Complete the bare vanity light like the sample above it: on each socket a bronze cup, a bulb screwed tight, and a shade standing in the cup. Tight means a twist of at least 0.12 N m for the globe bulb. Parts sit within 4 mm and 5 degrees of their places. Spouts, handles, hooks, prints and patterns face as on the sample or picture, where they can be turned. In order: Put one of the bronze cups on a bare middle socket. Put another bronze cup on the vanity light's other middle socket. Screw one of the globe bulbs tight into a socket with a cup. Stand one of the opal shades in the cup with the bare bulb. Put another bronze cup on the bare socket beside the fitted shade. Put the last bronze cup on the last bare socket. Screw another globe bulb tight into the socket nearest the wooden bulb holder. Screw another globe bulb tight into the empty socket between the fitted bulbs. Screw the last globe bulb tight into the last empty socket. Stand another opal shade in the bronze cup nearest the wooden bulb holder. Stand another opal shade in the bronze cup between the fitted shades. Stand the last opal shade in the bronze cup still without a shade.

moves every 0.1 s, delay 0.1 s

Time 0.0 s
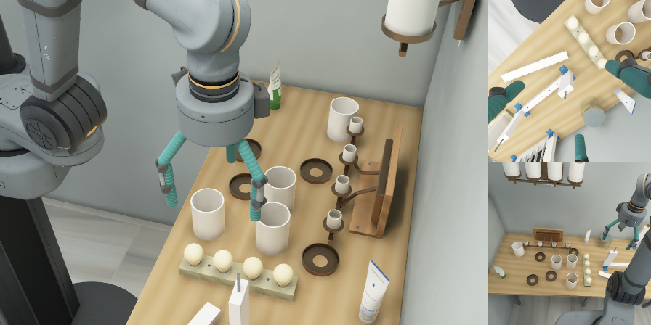C545 R492664399501600500522500597128e440580424

hold
B500500504
B501500513
B502500527
B503500541
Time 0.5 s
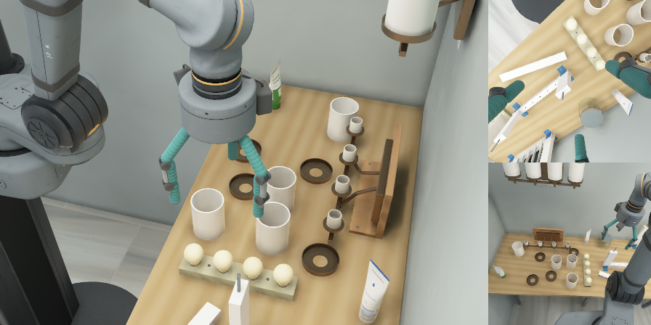C545 R494664401501600500520500598128e440580425

B504500552
B505499561
B505499569
B505499574
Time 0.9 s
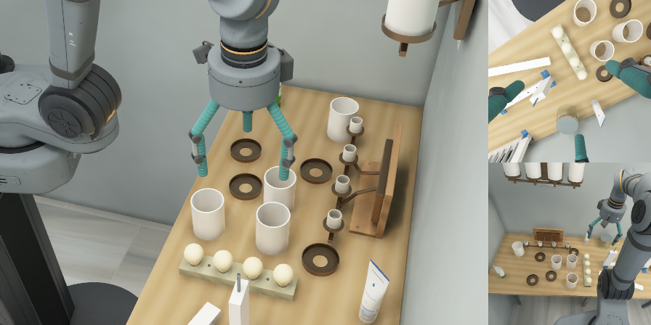C545 R503664420501600500504500600128e446580434

B505498577
B504499576
B502500572
B500500567
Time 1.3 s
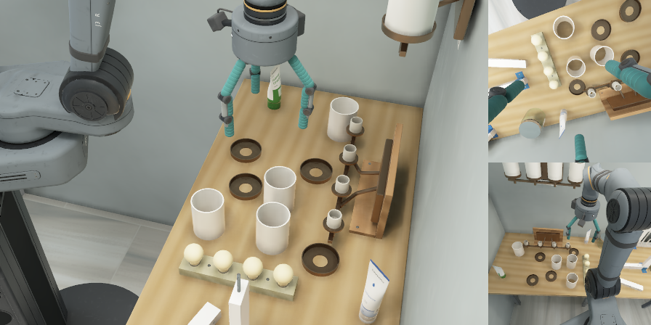C545 R510664447500600500481500598128e451580448

B500500559
B500500549
B500500537
B500500524
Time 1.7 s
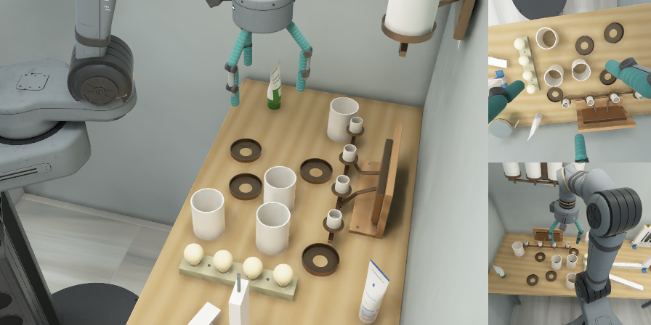C545 R509664468501600500465500594128e451580459

B500500511
hold
hold
hold
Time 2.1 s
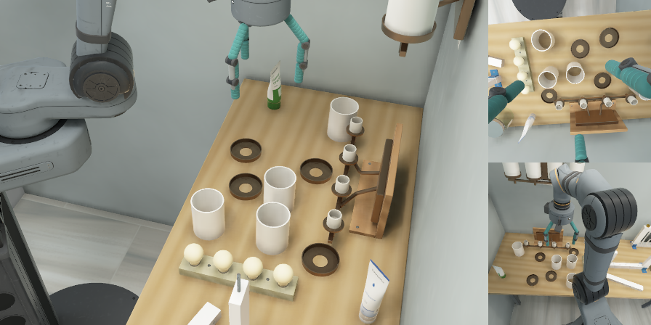C545 R508664471501600500462500593128e451580462

hold
R498501503
R497505507500499500500
R495520511500497500500
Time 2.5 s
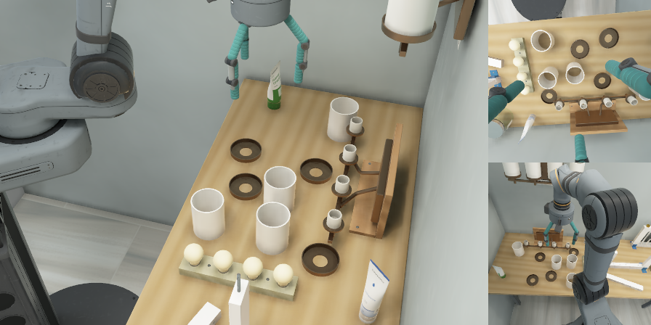C545 R508664472501600500462500593128e451580462

R494536513500496500493
R493546513500496500500
R494548512500496500487
R494549512500495500500
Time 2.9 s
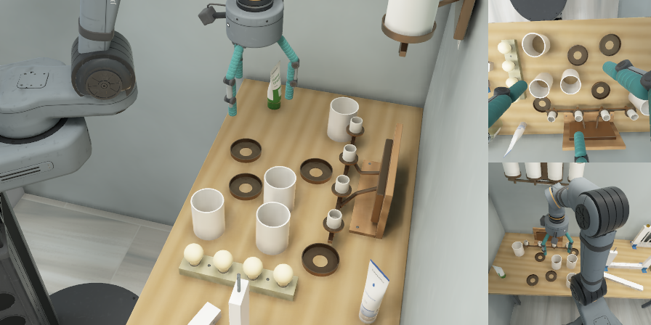C545 R505680477500600500457500590118e453580465

R495549511500495499494
R495550510501495499500
R495550509501495500492
R496549508500494500500
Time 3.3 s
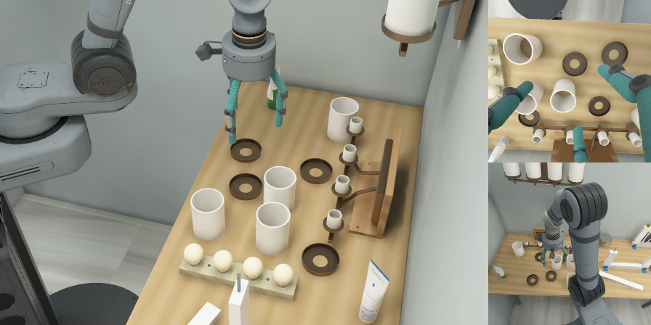C545 R503702482500600500451500587107e463584471

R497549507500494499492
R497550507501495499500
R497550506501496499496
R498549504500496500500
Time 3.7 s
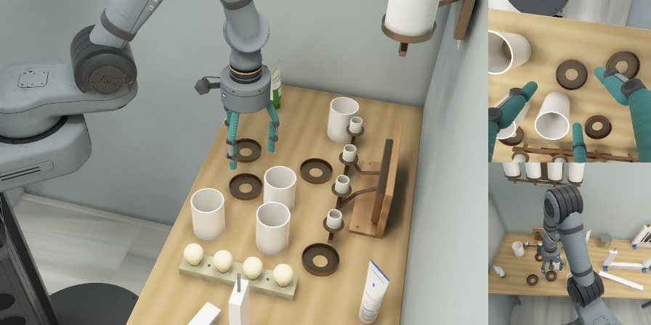C545 R502724485500600500444500583096e480593477

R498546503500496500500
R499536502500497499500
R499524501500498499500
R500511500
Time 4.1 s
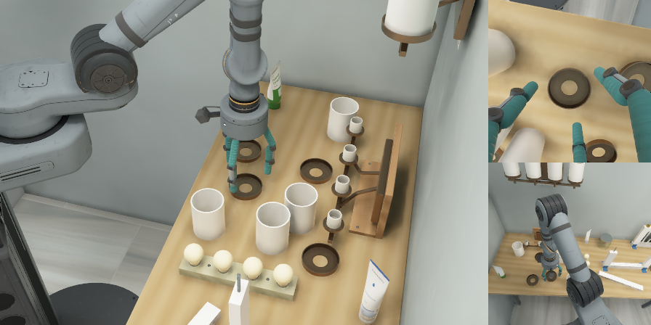C545 R501741486500600500440500580096e494608483

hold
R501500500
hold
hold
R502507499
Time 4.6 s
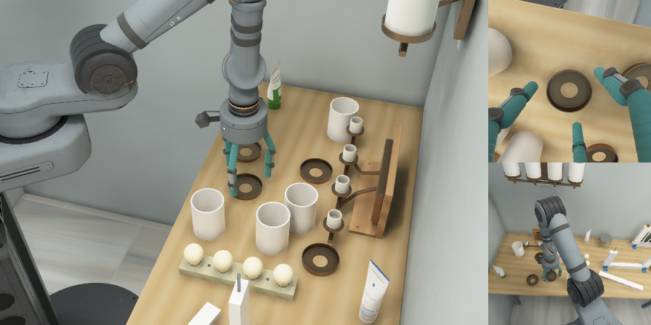C545 R501743486500600500440500580096e496611484

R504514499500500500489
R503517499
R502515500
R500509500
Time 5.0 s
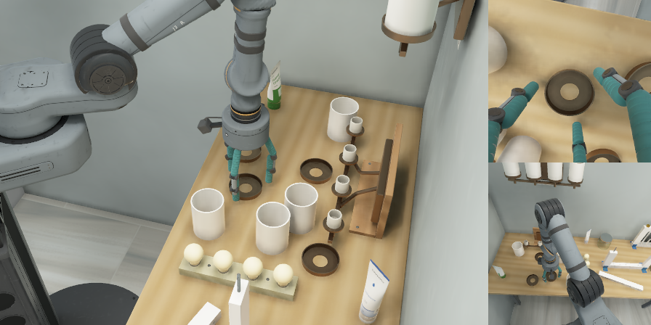C545 R502748486500600500440500580091e499615484

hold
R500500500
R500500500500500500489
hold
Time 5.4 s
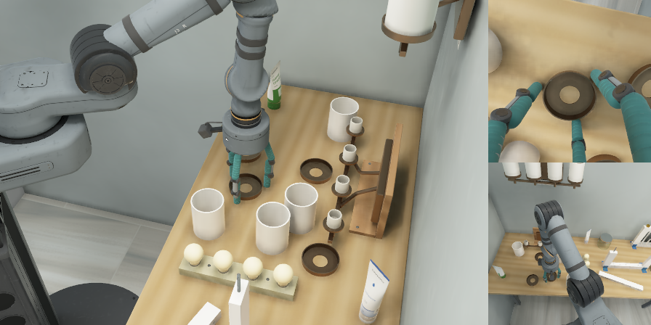C545 R502750486500600500440500580085e500618485

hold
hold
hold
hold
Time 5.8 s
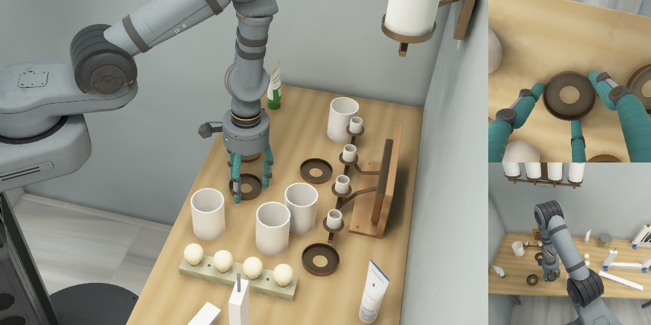C545 R502750486500600500440500580078e500618485

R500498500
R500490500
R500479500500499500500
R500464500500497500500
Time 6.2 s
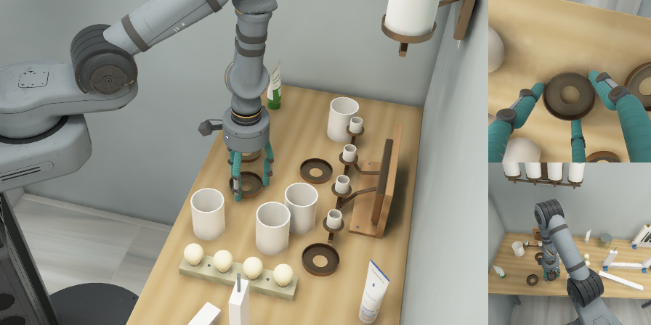C545 R502746486500600500439500579077e497613484

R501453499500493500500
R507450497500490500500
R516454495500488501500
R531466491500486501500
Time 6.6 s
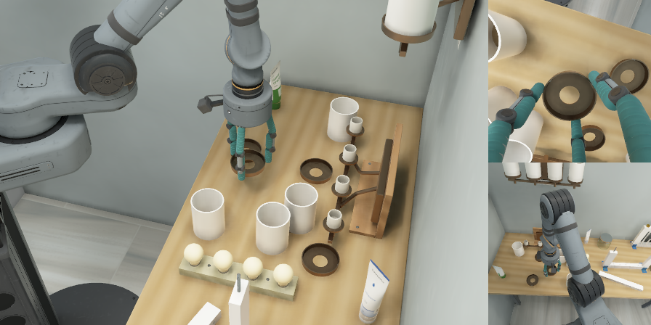C545 R504728485501600500431501572077e488600480

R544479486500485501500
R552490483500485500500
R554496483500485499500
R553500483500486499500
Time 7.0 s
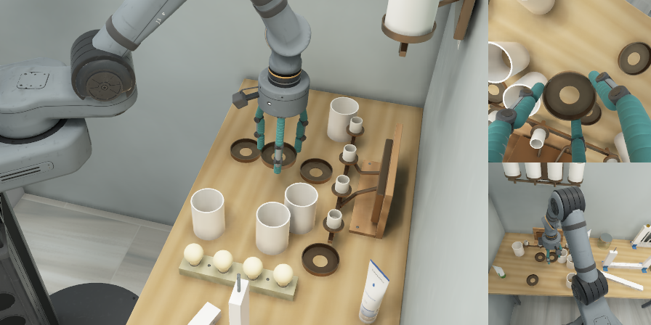C545 R523720479499600500417499556077e487598472

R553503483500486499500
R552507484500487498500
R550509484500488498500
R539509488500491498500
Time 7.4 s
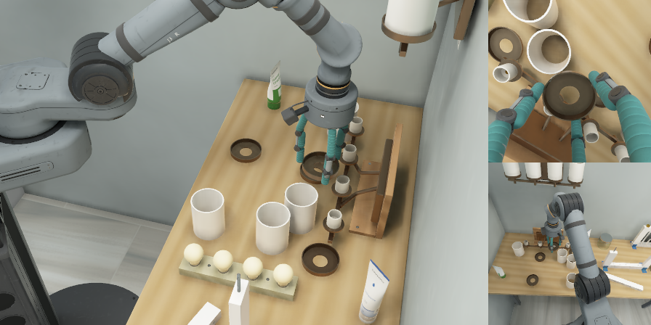C545 R547722472499600500407499536077e501614466

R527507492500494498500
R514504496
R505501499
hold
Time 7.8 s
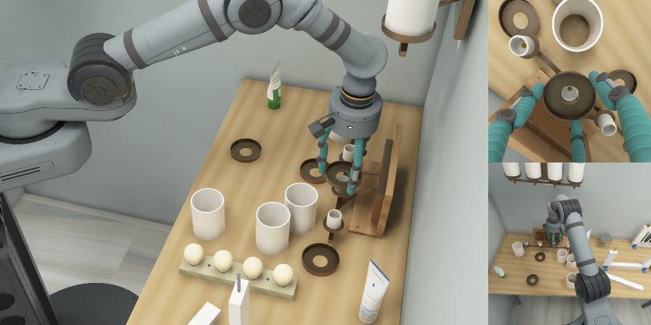C545 R555724470500600500405500530077e504620464

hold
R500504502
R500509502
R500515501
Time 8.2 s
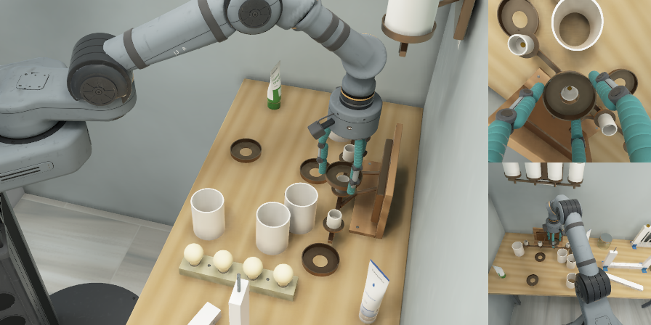C545 R554725470500600500405500531077e504620465

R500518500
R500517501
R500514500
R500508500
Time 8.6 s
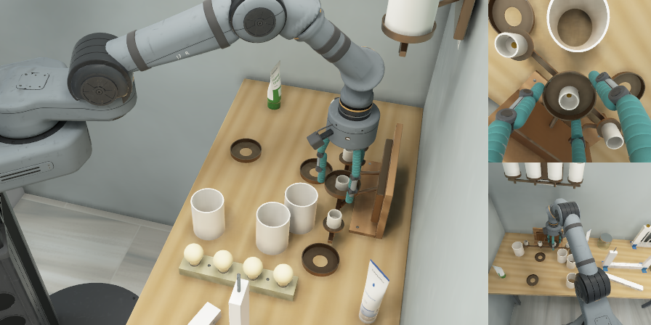C545 R555732470500600500405500531077e506625465

hold
hold
R500501500500500501513
hold
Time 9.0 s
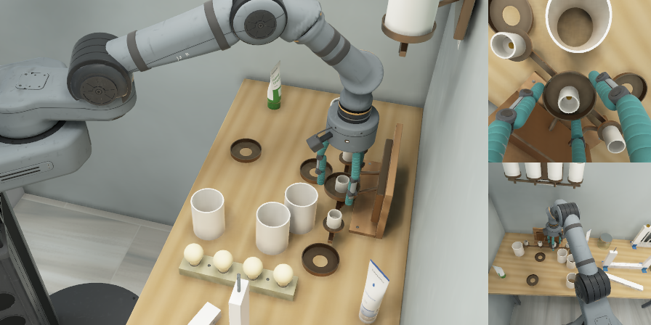C545 R555734470500600500405500531078e506626465

hold
hold
hold
hold
R500495501
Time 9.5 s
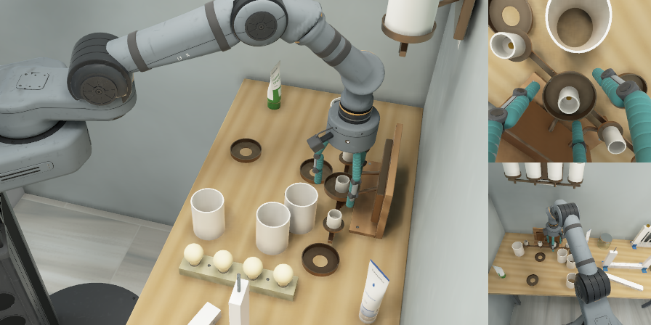C545 R554734470500600500405500531091e507626465

R500486501
R494477508500501499500
R484473520500503500500
R477476532500505500500
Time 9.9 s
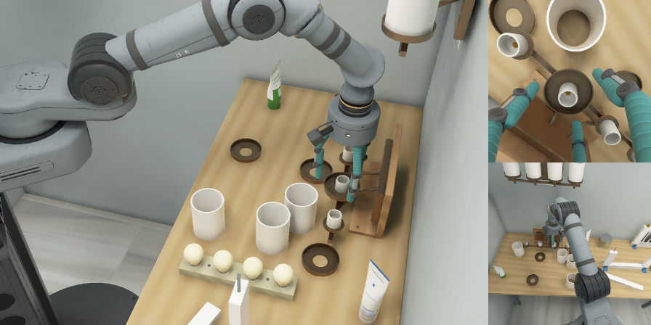C545 R554729471500600500405500531091e505622466

R474486540500506500500
R476502542500506501503
R483519540500506501500
R493533533500505501504
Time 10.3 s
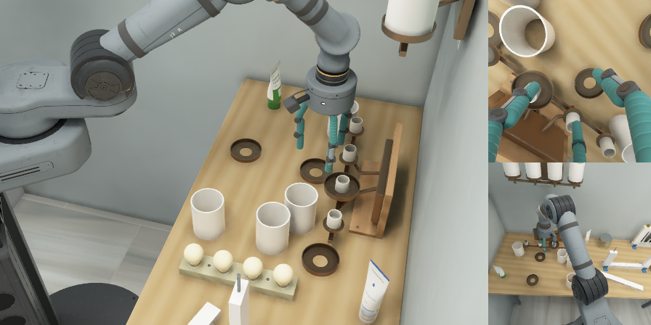C545 R543723487501600500408501539091e498612476

R502542524500505501500
R508540514500504500500
R508531507501503499500
R506518503
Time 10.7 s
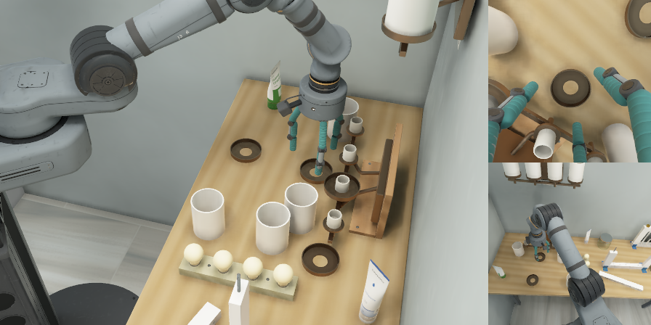C545 R543738498499600499411500545095e503624485

hold
R501501500500500500500
hold
hold
